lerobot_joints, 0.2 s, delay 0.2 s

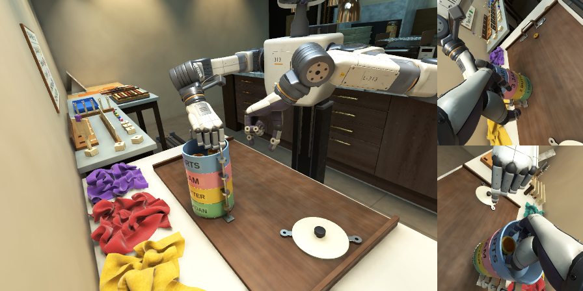R joints 91 4 -83 52 105 -63 -32, 652 99 193, 0 0 -100, 25 97 0, 28, tips 15 17 124, 15 77 126, 6 43 73, -10 39 64, -22 39 58. L joints 85 54 -72 93 106 -69 -52, 584 212 219, 25 2 -97, -10 100 0, 28, tips 15 -17 124, 15 -76 125, 6 -44 74, -10 -40 66, -22 -39 60. Torso joints 651. Base. Camera 1019 556 488, -58 -69 -43, -73 68 -10
{"right_j1.pos": 90.6, "right_j2.pos": 3.8, "right_j3.pos": -83.1, "right_j4.pos": 51.5, "right_j5.pos": 104.6, "right_j6.pos": -63.3, "right_j7.pos": -31.5, "right_grip.pos": 30, "right_thumb_x.pos": 15.1, "right_thumb_y.pos": 17.0, "right_thumb_z.pos": 124.2, "right_index_x.pos": 14.7, "right_index_y.pos": 77.2, "right_index_z.pos": 125.5, "right_middle_x.pos": 6.3, "right_middle_y.pos": 43.4, "right_middle_z.pos": 73.2, "right_ring_x.pos": -9.5, "right_ring_y.pos": 39.3, "right_ring_z.pos": 64.1, "right_little_x.pos": -21.7, "right_little_y.pos": 39.3, "right_little_z.pos": 58.4, "left_j1.pos": 84.6, "left_j2.pos": 54.3, "left_j3.pos": -72.3, "left_j4.pos": 93.3, "left_j5.pos": 106.3, "left_j6.pos": -68.6, "left_j7.pos": -52.3, "left_grip.pos": 29, "left_thumb_x.pos": 14.8, "left_thumb_y.pos": -17.2, "left_thumb_z.pos": 124.3, "left_index_x.pos": 15.1, "left_index_y.pos": -76.2, "left_index_z.pos": 125.1, "left_middle_x.pos": 6.4, "left_middle_y.pos": -43.6, "left_middle_z.pos": 73.8, "left_ring_x.pos": -9.6, "left_ring_y.pos": -39.8, "left_ring_z.pos": 66.1, "left_little_x.pos": -21.7, "left_little_y.pos": -38.9, "left_little_z.pos": 59.6, "t1.pos": 650.8, "forward.pos": 0.0, "left.pos": 0.0, "turn_left.pos": 0.0}

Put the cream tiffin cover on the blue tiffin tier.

{"right_j1.pos": 96.2, "right_j2.pos": 4.0, "right_j3.pos": -78.8, "right_j4.pos": 47.8, "right_j5.pos": 106.2, "right_j6.pos": -70.9, "right_j7.pos": -32.6, "right_grip.pos": 30, "right_thumb_x.pos": 15.3, "right_thumb_y.pos": 16.1, "right_thumb_z.pos": 124.3, "right_index_x.pos": 14.6, "right_index_y.pos": 76.9, "right_index_z.pos": 125.6, "right_middle_x.pos": 6.3, "right_middle_y.pos": 43.4, "right_middle_z.pos": 73.7, "right_ring_x.pos": -9.6, "right_ring_y.pos": 40.5, "right_ring_z.pos": 65.8, "right_little_x.pos": -21.2, "right_little_y.pos": 39.0, "right_little_z.pos": 59.2, "left_j1.pos": 84.7, "left_j2.pos": 54.2, "left_j3.pos": -72.3, "left_j4.pos": 93.3, "left_j5.pos": 106.2, "left_j6.pos": -68.6, "left_j7.pos": -52.2, "left_grip.pos": 29, "left_thumb_x.pos": 14.8, "left_thumb_y.pos": -17.0, "left_thumb_z.pos": 124.3, "left_index_x.pos": 15.2, "left_index_y.pos": -75.6, "left_index_z.pos": 125.1, "left_middle_x.pos": 6.4, "left_middle_y.pos": -43.6, "left_middle_z.pos": 73.6, "left_ring_x.pos": -9.5, "left_ring_y.pos": -39.7, "left_ring_z.pos": 65.8, "left_little_x.pos": -21.5, "left_little_y.pos": -38.9, "left_little_z.pos": 59.7, "t1.pos": 650.7, "forward.pos": 0.0, "left.pos": 0.0, "turn_left.pos": 0.0}
